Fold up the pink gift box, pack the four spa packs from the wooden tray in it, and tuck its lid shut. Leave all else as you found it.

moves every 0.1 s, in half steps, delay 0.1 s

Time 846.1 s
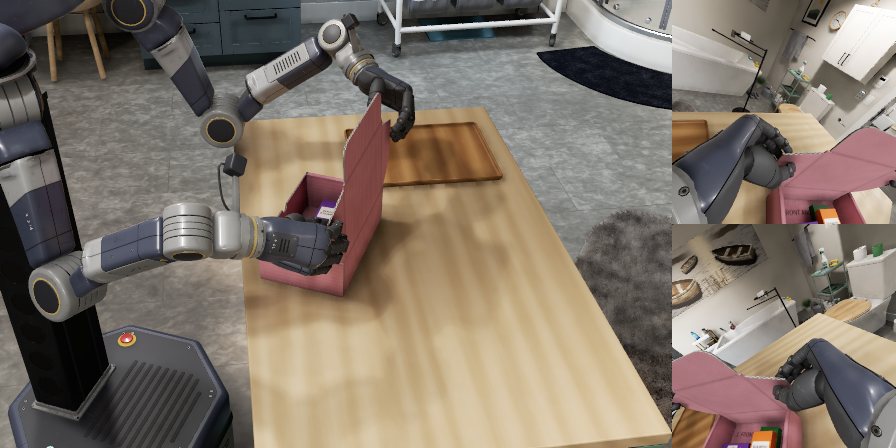C537 R509682489546542578586501449002t515535624i521551625m504553625r487554622l472556609e404709485 L534682563490543410401500511007t516467624i521443625m504446626r487441622l472443610e451709615

Rt500504499r501498499l500493500 L496498502t500496500i500505500
R496500502500504500500t501510496i500496498m501498498r501497499 L494498501500498500500t500499500i500503500r500501499l500503500
R491500506500510500500t502516494i500492497m501496498r501497499 L490498501500492500500t501494498i500502499m500504498r500502499l500504500
R486500510500514500500t501517494m501496498r500496498 L484498502500484500500t501488496i499505497m501506497
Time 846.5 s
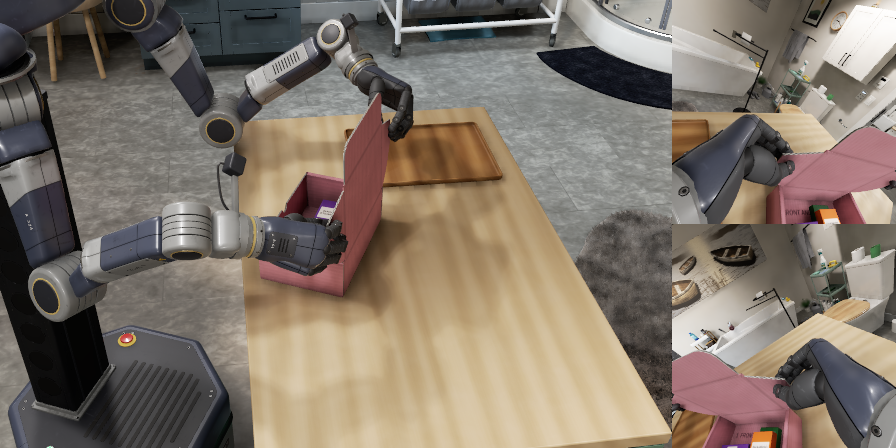C537 R508682489547543577585500448000t515537624i521550625m504552625r487553622l472549609e404709485 L534682564491543410400500510002t515464624i521448626m504447626r487442621l472448610e450709615

R481500514500522500500i499492497m500495498 L476500501500478500500t502484494i499506496m501507496
R478500519500528500500 L470500502500472500500r500501500
R475500524500532500500 L465500499500468500500i500506498m500509496
R475500527500534500500 L463500495500466500500i500507498r501502499
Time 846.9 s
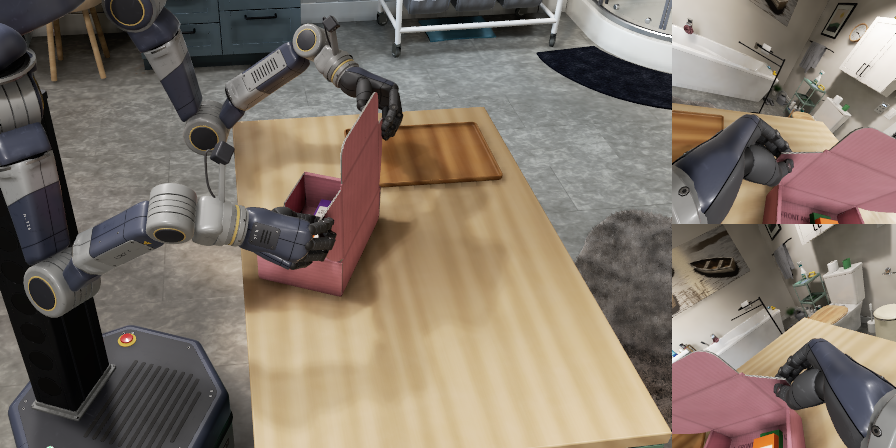C537 R505682491561543567574500433000t515538624i521550625m504552625r487554622l472549609e399713492 L530682564508543410400500491000t515461623i520448624m504447626r487443621l472451610e442713614

R479502529502534501500 L463500490500466500500
R482502531502532501500 L466502487499468502500t502487496r500501500
R485502533500532500500 L467502481499468502500
R489502536500532500500 L469502477500468500500
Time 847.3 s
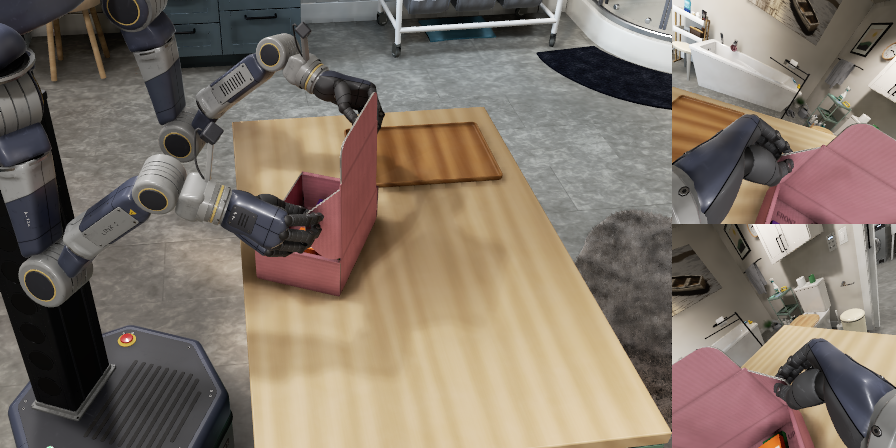C537 R501682496577543547552500415000t515538624i521551625m504551625r487551621l472549609e392717504 L523682563534543416407500463000t515462624i521448625m503449626r488444621l472451610e428717613

R492504538502532501500i499490496r501499500 L472502474500470500500
R496504538502532501500 L474502471499470502500
R498504539499530502500 L475504469499470502500t501485494m501506497r500501500
R498506539499526502500 L476504470500472500500
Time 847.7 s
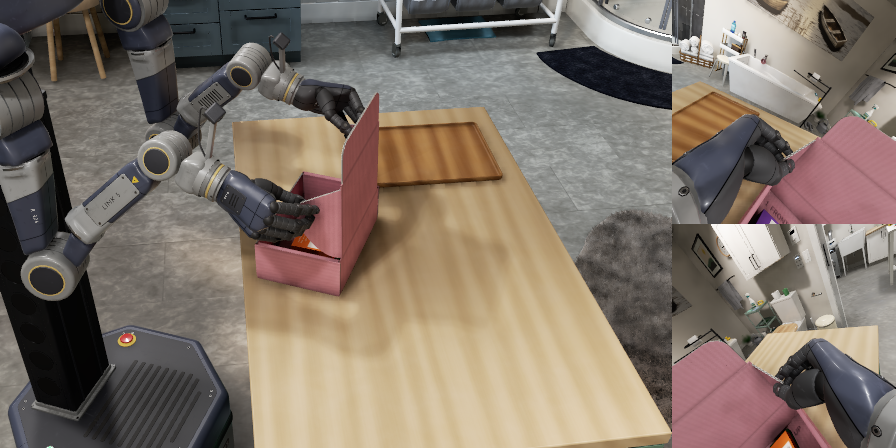C537 R499682502586543527529500404000t516538624i520552626m504550625r488550621l472549609e393718507 L518683559553543427419500442000t516463624i521448625m503450625r487445621l472451610e424718612

R497508537500520500500 L475508472500478500500
R496510536500514500500 L473510475500484500500
R491514532500508500500 L473514480500492500500
R487518530 L472518484t499485495r500501500
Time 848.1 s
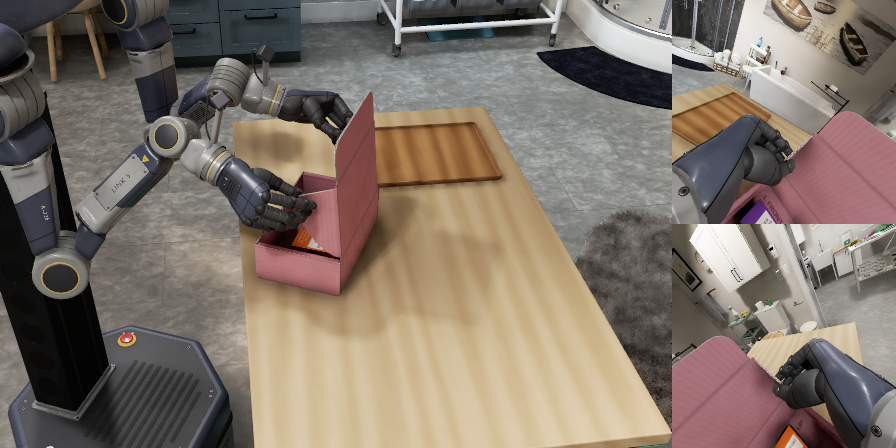C537 R498683506590542514516499401000t516537624i520553626m504552625r488550621l472549609e394717508 L515683557563542435428501430001t516463624i521446625m503448626r487445621l472451610e424718611

R482524527502498501500 L471522490497504501500
R480530523503496499500 L470528495
R481532521 L472532496
R482532520 L476532496
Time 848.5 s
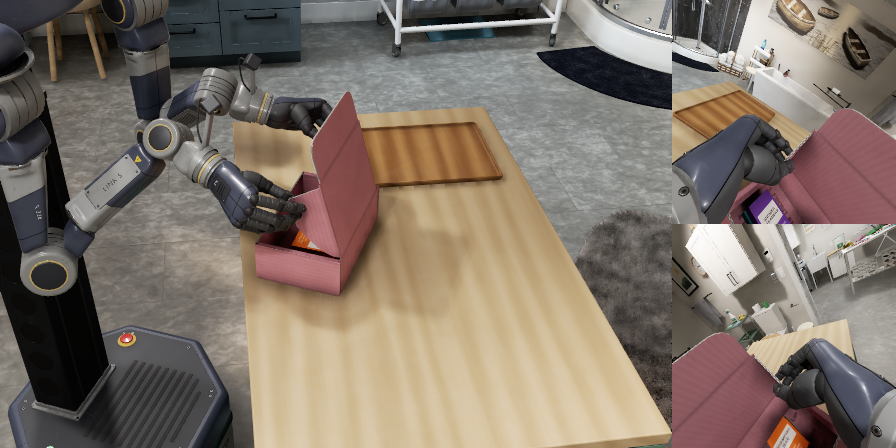C537 R493687508591540512514500401001t516537624i521555626m504552626r488550621l472549609e388718511 L510687558565540436429501429002t515463624i522445626m503448626r487446621l472451610e418719614

R485532516 L479532496
R488532514501494506500t501514495r500499500 L482530498
R490530512 L485530497502506504500
R492528512 L488528497504506505500
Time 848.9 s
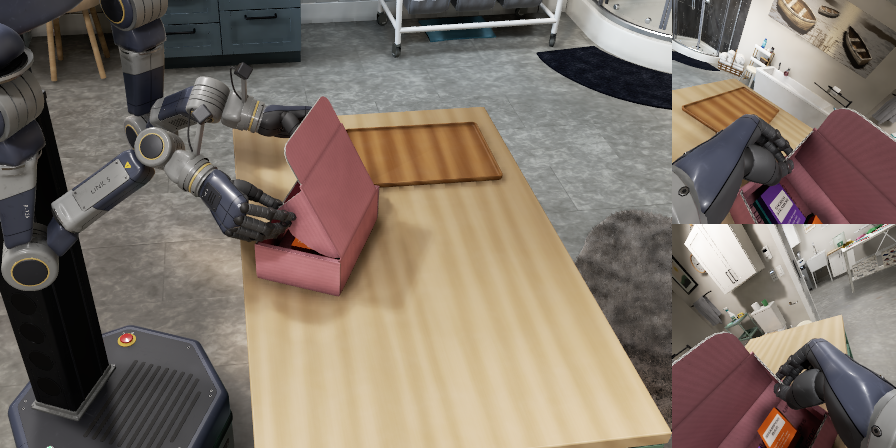C537 R489692510590541513514500401001t515538624i521555627m504552626r488550621l472549609e379719514 L506692559565540435429501430001t514462624i522445626m503448626r487446621l472451610e411719619

R495528508501494506500 L491528496
R494528506 L492526497501504506500
R495524504501496506500 L494524498
R498522503 L496520499502504504500
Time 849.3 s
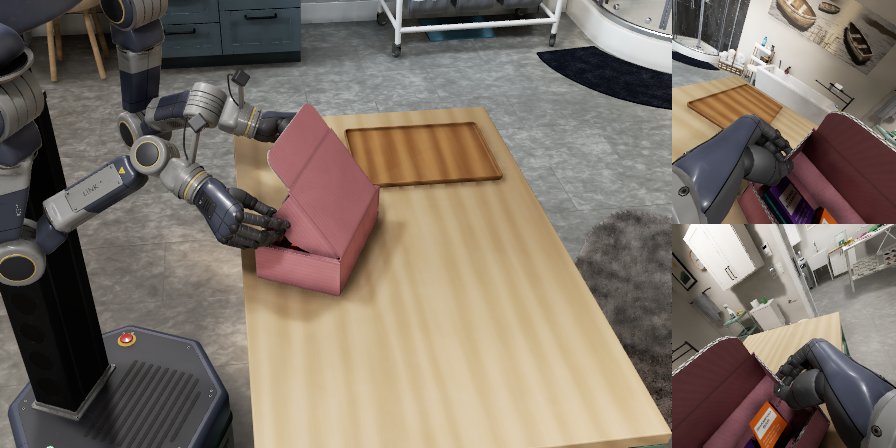C537 R487697510590542514515500401001t515537624i521555626m504552625r488549621l472549609e373718517 L504697560563542435428501430001t514462624i522445626m503448626r487446621l472451610e407718622

hold
R502510504 L501510496502502504500t503486495i498513495m502508496r500501500
hold
L499506494
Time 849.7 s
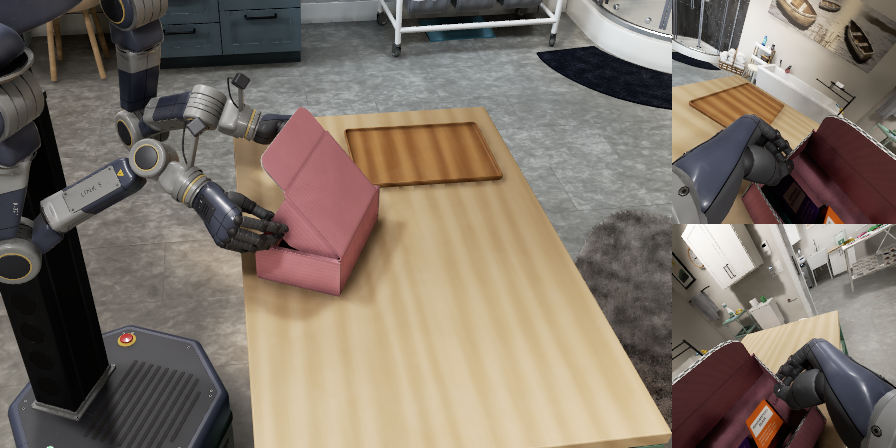C537 R486698510589543514515500401001t515537624i521554626m504552625r488549621l472548609e371718518 L504698561563543436428501430001t514463624i521446626m504448626r487447621l472451610e406718623

hold
R502506504 Lt501489496i500509496m500506497r500501500
R501502503t502515495i499486494m500496498 L499500497500502500500t500496499i500503499m500502499r500501500
R497500501500500500500 L497498501500500500500t500501500i500499500m500499500r500499500l500499500
R496500502 L497496501t500502500i500498500m500497500r500497500l500497500
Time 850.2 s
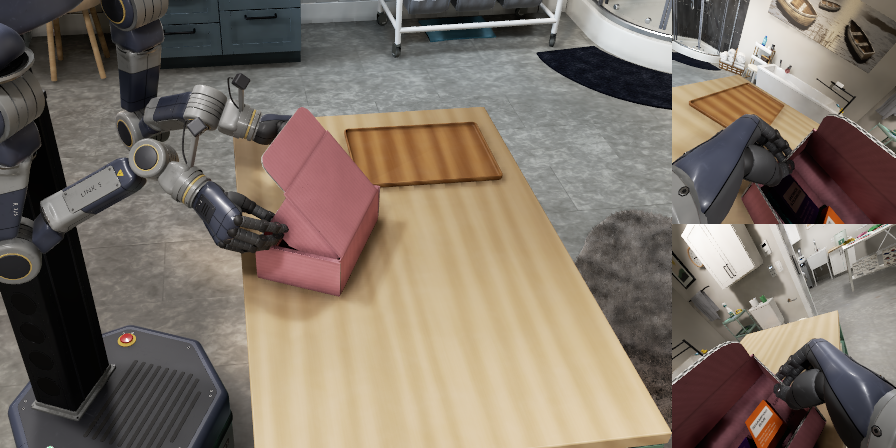C537 R486698509589543514515500401001t515537624i520554626m504552625r488549621l472548609e371718518 L504698561563543436428501430002t515464624i521445626m504448626r487448621l472451610e406718623

Rt502514495i500484494 L496496499t500503500i500497500m500496500r500495500l500496500
L494496501t500504500i500496500m500496500r500495500l500495500
L489496505t500511500i500487499m500486499r500488500l500480500
Ri496486494m501498499 L481496514t500519500i500478498m500479499r500484500l500477500
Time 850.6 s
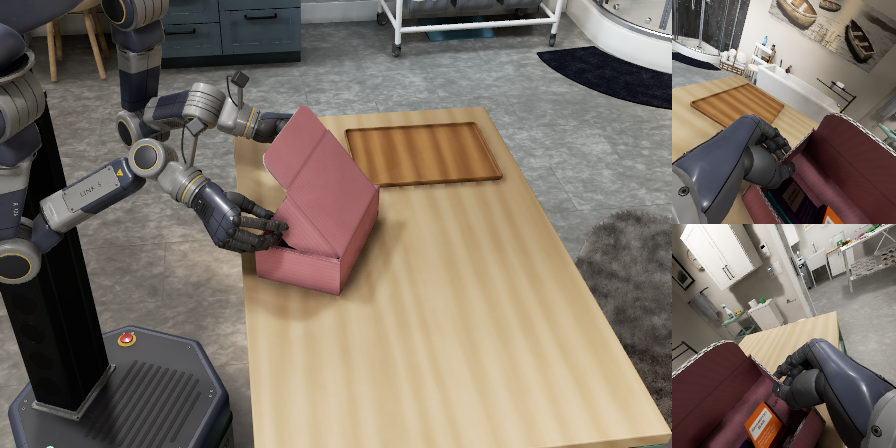C537 R486698509590543513514500401000t518537624i525553626m504550625r488549621l472548609e370718518 L503697561563544436428501430015t515469624i521438626m504440626r487440621l472442610e406718623

L472496525t500524500i500474499m500477499r500480501l501478501
Rt499516494i495486493m500499500 L472492532501500498500t500517500i500483500m500484500r500480500l501484500
L480488537t500508500i500494501m500490500r500487500
L497480548506504502500l500493499
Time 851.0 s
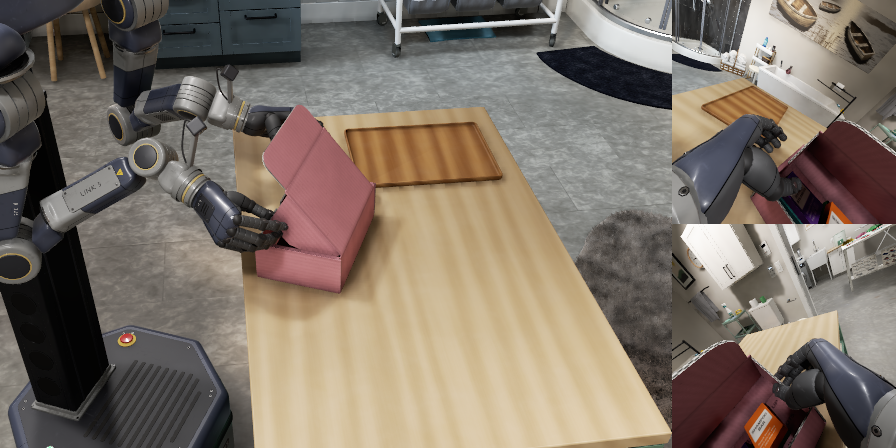C537 R486698510589543514515500401000t517537624i521552626m504551625r488549621l472548609e371718518 L498696566563544436428501430061t515491624i521414625m504418625r487418622l473418610e401717627

L513470556511508505500m500498500
L526460558516512505500
L533454552520514506500
L532450538523516508500
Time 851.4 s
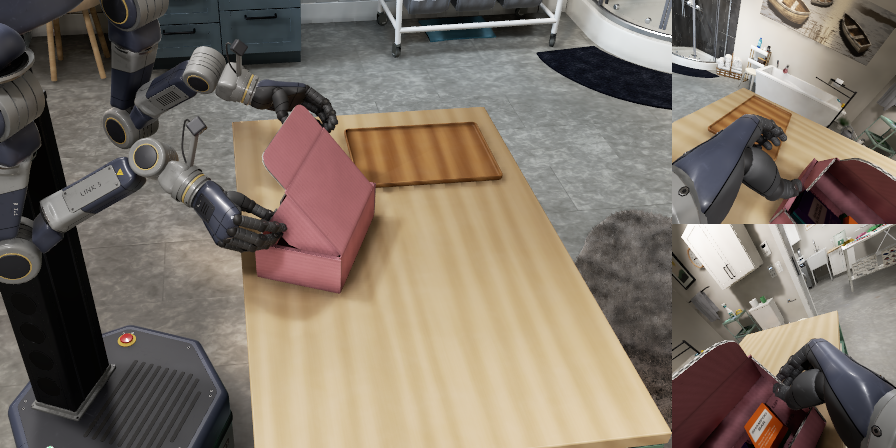C537 R486698510589543514515500401000t516537624i519552625m504551625r488549621l472548609e371718518 L501689578557551436424505436062t515492624i521414626m504414625r487414621l472412610e399717625

L529448521525520509500
Rt499514495 L527446506526522508500
L528444494528522509500
L526444486529520510500
